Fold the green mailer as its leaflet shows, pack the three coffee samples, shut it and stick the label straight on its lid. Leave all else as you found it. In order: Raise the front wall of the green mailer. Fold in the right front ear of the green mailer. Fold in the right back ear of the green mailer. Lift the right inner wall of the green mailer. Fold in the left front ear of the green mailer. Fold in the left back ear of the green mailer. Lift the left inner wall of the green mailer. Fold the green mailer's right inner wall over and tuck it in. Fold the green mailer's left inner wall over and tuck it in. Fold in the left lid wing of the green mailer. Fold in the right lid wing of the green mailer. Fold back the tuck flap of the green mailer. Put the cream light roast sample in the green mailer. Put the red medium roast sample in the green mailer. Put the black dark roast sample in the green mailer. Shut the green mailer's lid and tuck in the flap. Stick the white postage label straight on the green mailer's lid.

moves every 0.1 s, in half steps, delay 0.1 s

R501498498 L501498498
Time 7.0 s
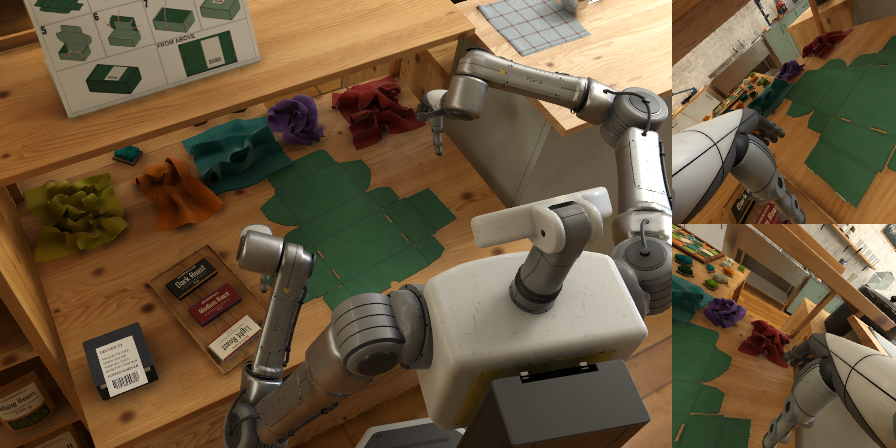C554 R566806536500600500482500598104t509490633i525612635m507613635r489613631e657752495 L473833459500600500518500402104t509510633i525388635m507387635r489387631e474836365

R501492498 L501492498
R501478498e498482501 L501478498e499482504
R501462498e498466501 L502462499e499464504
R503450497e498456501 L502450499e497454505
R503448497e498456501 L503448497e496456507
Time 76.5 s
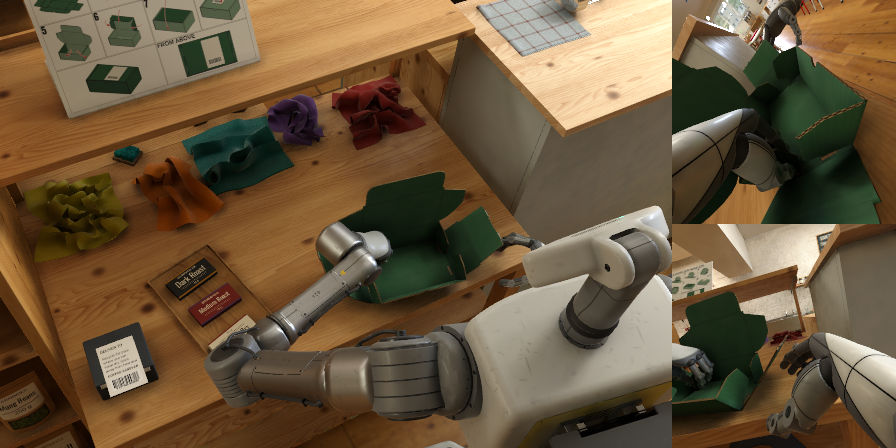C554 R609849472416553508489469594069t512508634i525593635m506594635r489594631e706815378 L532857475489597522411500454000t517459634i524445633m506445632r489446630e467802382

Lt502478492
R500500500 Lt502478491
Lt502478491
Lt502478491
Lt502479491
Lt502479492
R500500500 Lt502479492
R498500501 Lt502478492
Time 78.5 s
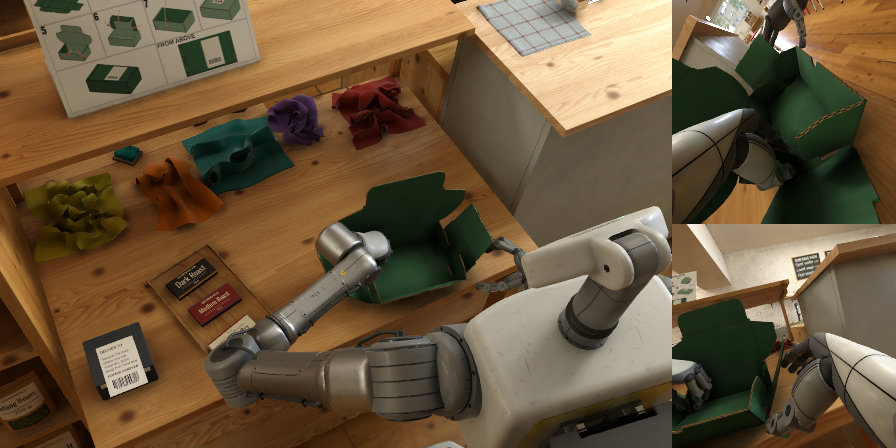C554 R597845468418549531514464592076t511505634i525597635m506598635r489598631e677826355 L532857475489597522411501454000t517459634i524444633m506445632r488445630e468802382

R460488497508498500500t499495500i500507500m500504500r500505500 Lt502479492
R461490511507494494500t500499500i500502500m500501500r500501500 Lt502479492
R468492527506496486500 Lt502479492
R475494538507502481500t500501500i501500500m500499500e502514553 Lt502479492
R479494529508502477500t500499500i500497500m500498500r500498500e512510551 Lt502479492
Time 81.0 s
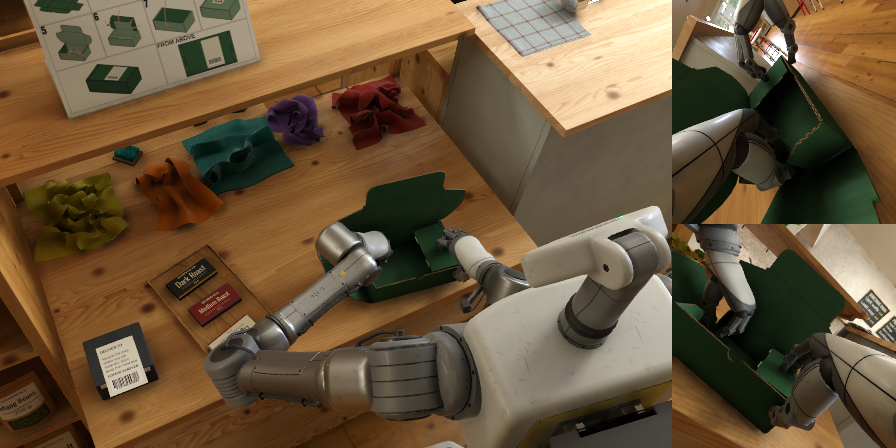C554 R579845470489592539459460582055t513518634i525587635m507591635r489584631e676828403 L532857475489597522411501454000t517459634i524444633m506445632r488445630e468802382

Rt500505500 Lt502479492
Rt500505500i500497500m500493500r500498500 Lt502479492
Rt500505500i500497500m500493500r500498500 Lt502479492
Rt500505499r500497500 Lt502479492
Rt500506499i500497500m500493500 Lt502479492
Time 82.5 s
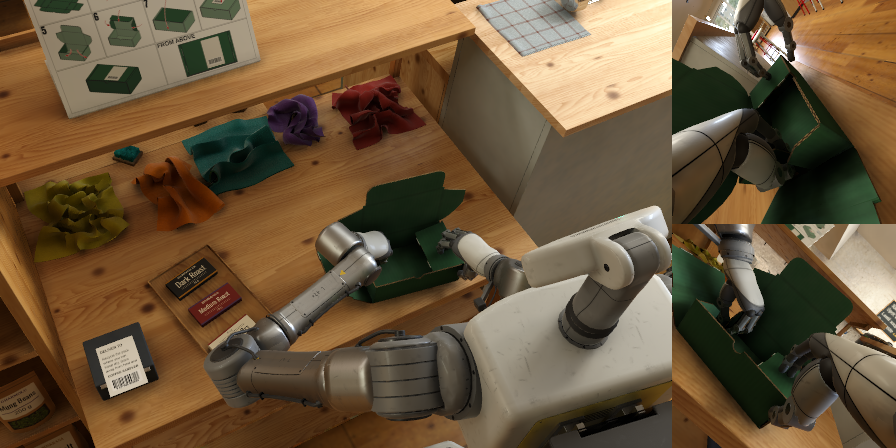C554 R581845470486593534442464573054t513516634i525586635m507587635r489586632e687821412 L532857475489597523411501454000t517459633i524444633m506445632r488445630e468802382

R511508509496474501500t499495500i500505500m499505501r500505500 Lt502479492
R510508512499470504500t500498500i500501500m499502501r500502500 Lt502479492
R507508517502466508500i500501500m499503501 Lt502479492
R505506517503464512500t500501500m500501501r500498500 Lt502479492
R502506516501464512500t500507500i500497500m500498500 Lt502478492
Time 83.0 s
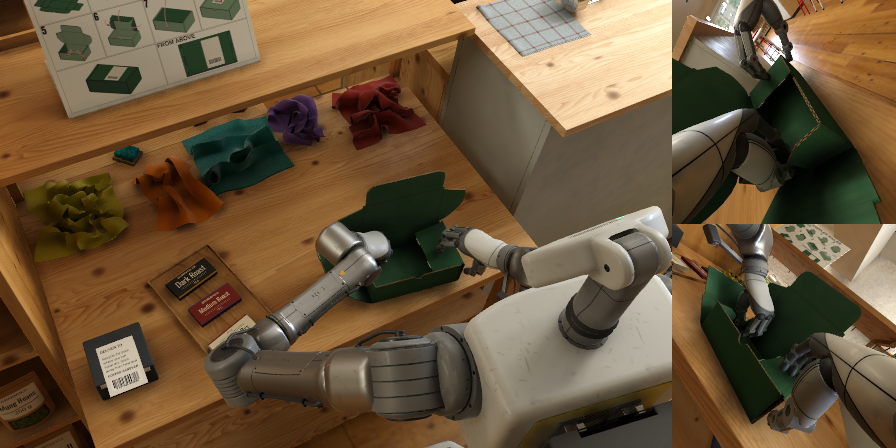C554 R582845473474592530426461555061t512512634i525589635m506591635r489590632e699810421 L532857475489597522411501454000t517459633i524444633m506445632r488446630e467802382

R502504514499464511500t501517499i500492500m500495500r500497500 Lt502478492
R499504513496462509500t501515499r500496500 Lt502478492
R499502513496460507500t500504500i500498500m500498500 Lt502478492
R497502513496460507500t499492500m501496500r500498500 Lt502479492
R497502513496462507500t498490501i500501500m501495500r500499500 Lt502478491
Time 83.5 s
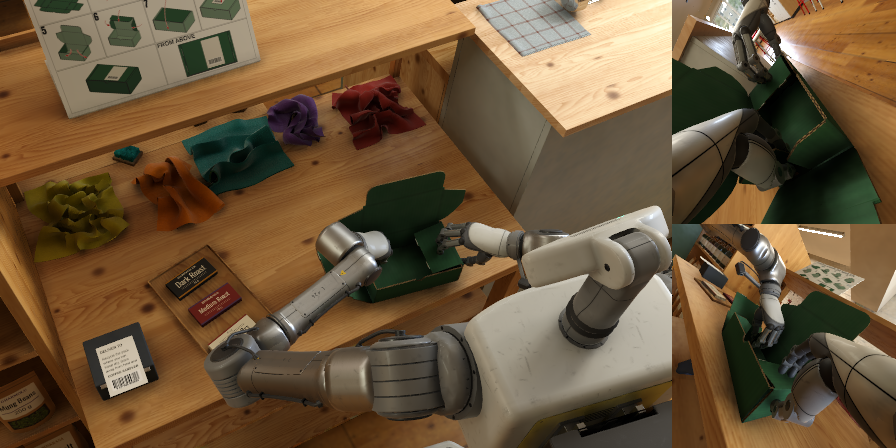C554 R582846476459589518415455527044t514525634i525583635m506588635r489585632e705794436 L532857475489597522411500454000t517459634i524444633m506445632r488446630e467802381

R497502511494462508500t499494500m500494500 Lt502478491
R497500511496460507500t500499500m500500501r500498500 Lt502479491
R497500511495460505500t501508499i500497500m499500500r500495500 Lt502479492
R497502513495460505500t501509499i500496500m500501500 Lt502479492
R495502512495460505500t500507500 Lt502479492
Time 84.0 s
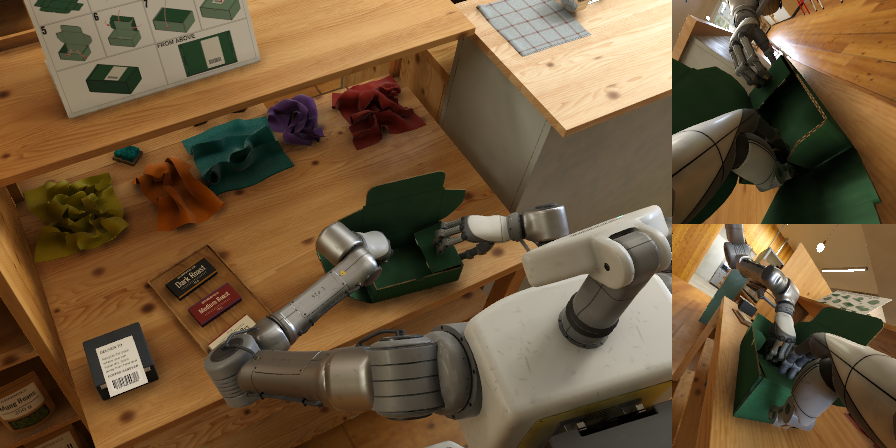C554 R580846478450587500414450497047t514521634i525583635m506585635r489582632e699776456 L533857475489597522411500454000t517459634i524444633m506445632r488446630e467803381

R495500512495460505500t500505500i500496500m500498500 Lt502478492
R495500512495460505500t500503500m500497500r500498499e439476548 Lt502478492
R496500509497466505500t500504500i500496500m500497500e446488536 Lt502478492
R497500503497480503500t500504499i500495499m500497499 Lt502478492
Rt500505499 Lt502478491
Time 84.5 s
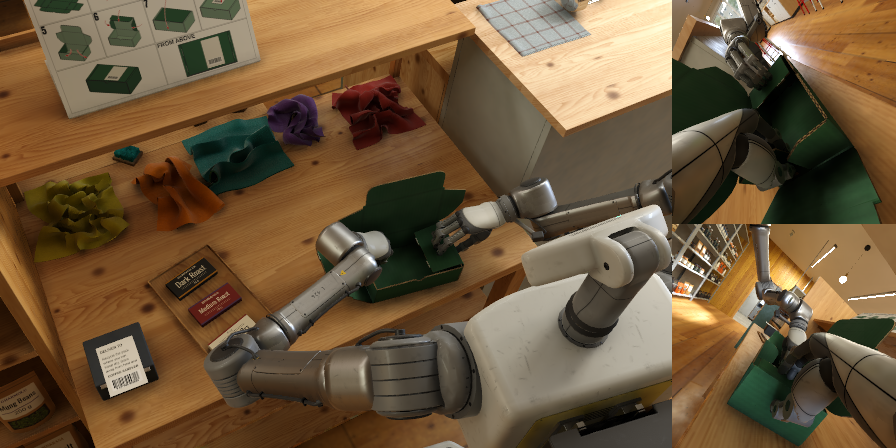C554 R580846480448584482421445471040t514526634i525581636m506582635r489578631e687770467 L533857475489597522411500454000t517459634i524444633m506445632r488446630e467802381

R498500499t500505499i500495499m500498500 Lt502478491
Rt500505499 Lt502478491
R498502499503500495500t500505499 Lt502479491
R493504498508500483500t500506499 Lt502479492
R491504496511500472500t500505500m500499500 Lt502479492
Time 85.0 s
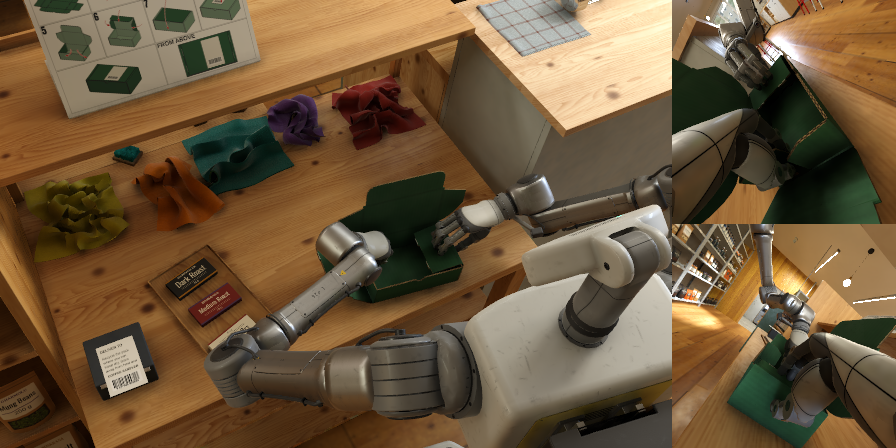C554 R580847480451585481420448470037t515526633i525579635m506581635r489578631e685768468 L533857475489597522411500454000t517459634i524444633m506445632r488446630e467802381

R491504496510500468500t500505500 Lt502478492
R491506496512498468500t500505499 Lt502478492
R488508495512498468500t500505499 Lt502478492
R490510494512500468500t500504499 Lt502478492
R491512496512500468500t500504499 Lt502478491
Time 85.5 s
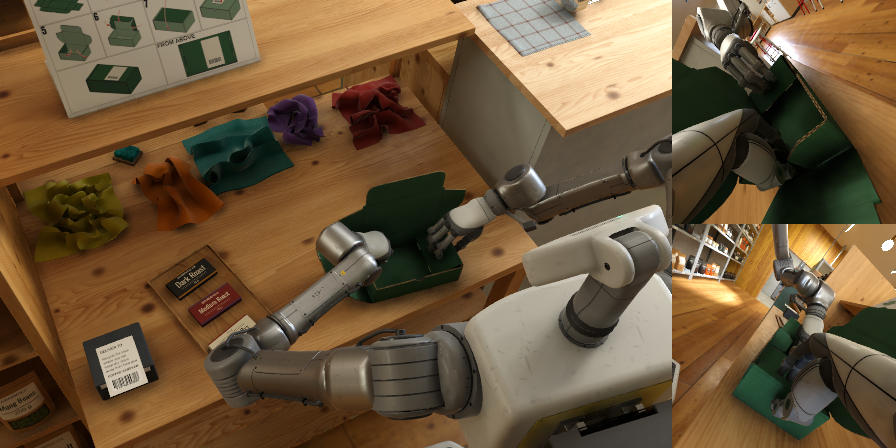C554 R579848480477597491409475466035t515527633i525577635m506580635r489578631e676753477 L533857475489597522411500454000t517459634i524444633m506445632r488446630e467802381

R491514496514498467500t500504499 Lt502478491
R493514496514498467500t500505499 Lt502478491
R495512495510500470500t500507499i499498500m500498500 Lt502479491
R497508497508500475500t500508499i499497500 Lt502479492
R502508499507500481500t500510498 Lt502479492
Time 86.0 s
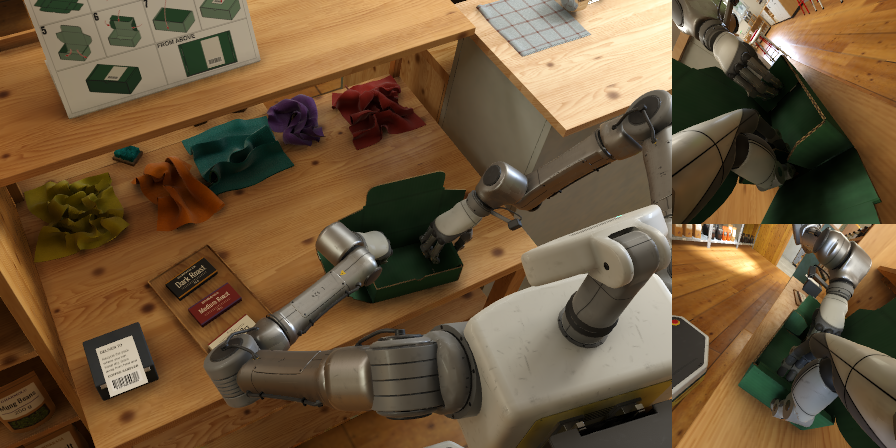C554 R578851480502600501406502465034t515527633i525576634m506579635r489578631e660739482 L532857475489597522411501454000t517459634i524444633m506445632r488446630e467802381

R504506499506500486500t500511498i500496500m500498500 Lt502479492
R504506501503500489500t500511498i500495500m500497500r500499500 Lt502479492
Rt500510497i500494499m500497499 Lt502478492
Rt500511497i500493499m500497499 Lt502478492
R500502500t500512497i499493499m500497499r500499500 Lt502479492
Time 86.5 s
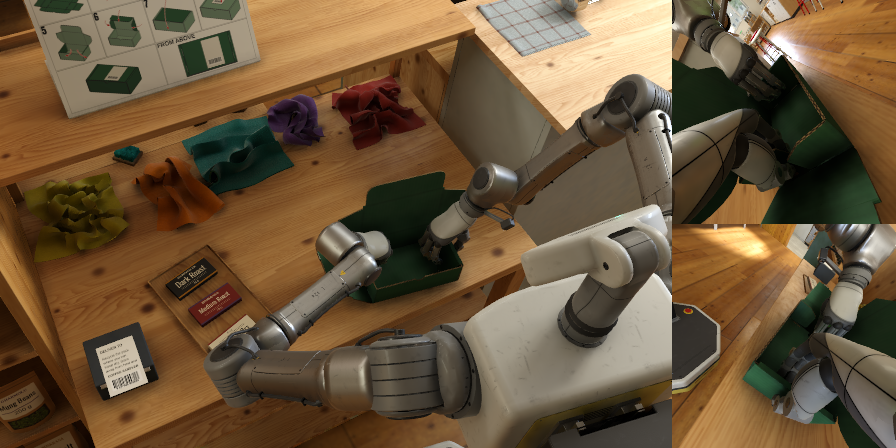C554 R579852480514599505407514465025t516533633i525573635m506575635r489578631e649732484 L532857475489597523411501454000t517459634i524444633m506445632r488446630e467802381

R500502500t499513497i499493499 Lt502479491
R500502500t499514496i499493498m500497499r500499500 Lt502478491
Rt500515496i499491498m500497500r500499500 Lt502479492
R498504501t500516495i499490497m500497500r500498500 Lt502479492
Rt499517495 Lt502479492
R499504502t500519494i499489497m500496499r500498500 Lt502479492
